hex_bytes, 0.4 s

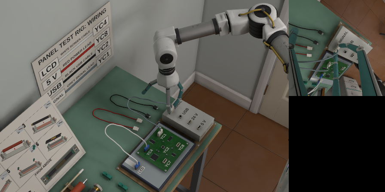R 111 1356 1046, 12 99 -7, 82 -14 -56, 98, tips 0 -132 181, 17 5 202, -17 4 202. Base. Camera 1437, 0 78 63, 100 0 0

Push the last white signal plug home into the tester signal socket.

8018087F16D9915828868800800800800800800800800800800800800
